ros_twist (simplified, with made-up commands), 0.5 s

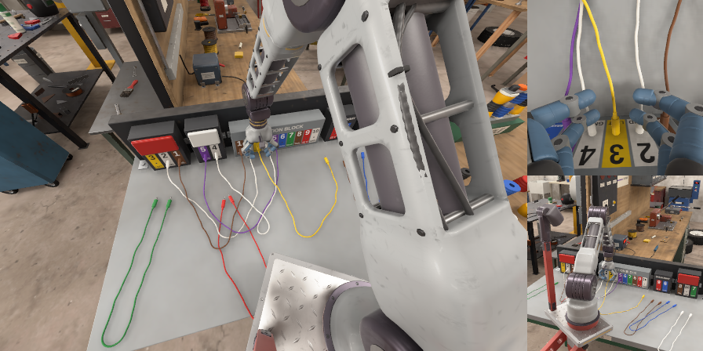R 701 360 55, -3 -1 -100, -45 89 0, 42, tips 19 -29 131, 18 29 131, -18 27 145, -18 -30 146. Base. Head 16 55. Camera 242 210 594, 55 16 -82, 28 -96 0

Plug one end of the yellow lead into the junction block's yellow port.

twist: {linear: {x: -0.030, y: 0.000, z: 0.063}, angular: {x: 0.00, y: 0.00, z: 0.02}}
gripper: {position: 0.028}
thumb: {thumb_x: 0.000, thumb_y: 0.007, thumb_z: 0.000}
index: {index_x: 0.000, index_y: -0.010, index_z: 0.002}
middle: {middle_x: 0.000, middle_y: 0.000, middle_z: 0.000}
ring: {ring_x: 0.000, ring_y: 0.000, ring_z: 0.000}
cmd_vel: {linear: {x: 0.000, y: 0.000}, angular: {z: 0.000}}
head: {pan: 0.00, tilt: 0.00}
